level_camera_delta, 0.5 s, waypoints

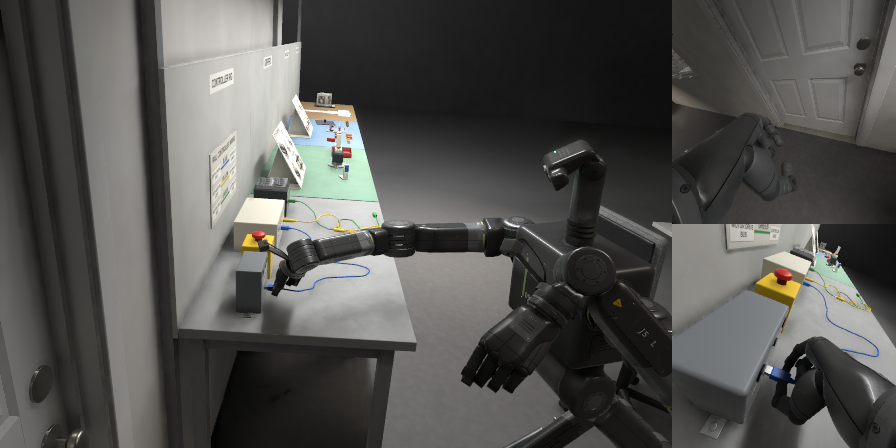R -124 692 1231, -35 94 6, 3 -5 100, 4, tips 19 33 107, 19 59 109, 7 45 63, -10 43 56, -22 42 51. L 248 469 607, -24 95 18, 72 5 69, 14, tips 17 -26 106, 17 -68 108, 6 -43 74, -10 -40 66, -22 -39 59. Base. Camera 1590, 3 36 93, 100 -7 0

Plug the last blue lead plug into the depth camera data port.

R494499499500500500496t502518490i503482488m500500500r500500500l501499501 L500500500500500500500 B500500500
